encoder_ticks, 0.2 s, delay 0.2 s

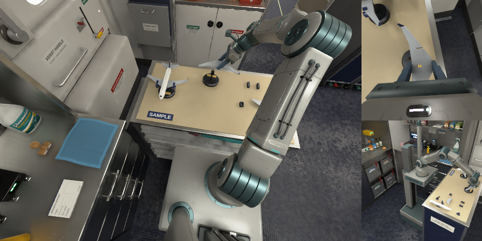R joints 18 49 23 80 16 54 82, 673 69 111, 3 50 -86, 100 -7 0, 51. Torso joints 577. Base. Camera -14 162 689, 45 9 -89, 19 -98 0
2253,2602,2309,2955,2234,2665,2982,51,577,0,0,2048

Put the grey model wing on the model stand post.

2255,2566,2334,3046,2231,2602,2996,41,577,0,0,2048
